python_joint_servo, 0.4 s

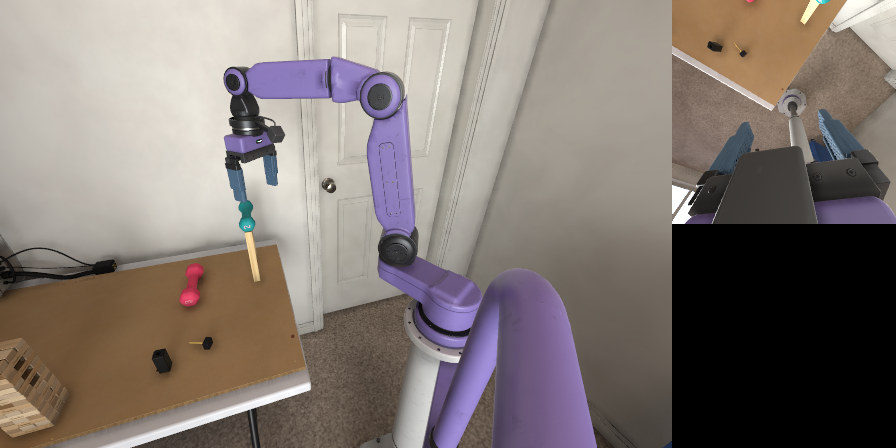R joints 18 -29 6 86 0 88 12, 452 20 457, 1 0 -100, -1 -100 0, 94. Camera 21 460 701, 40 -77 -50, -89 -46 0
arm.servo_j([0.315, -0.505, 0.112, 1.496, -0.004, 1.527, 0.204])
arm.gripper.move(0.094)

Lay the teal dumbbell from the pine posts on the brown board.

arm.servo_j([0.343, -0.415, 0.267, 1.425, -0.038, 1.385, 0.290])
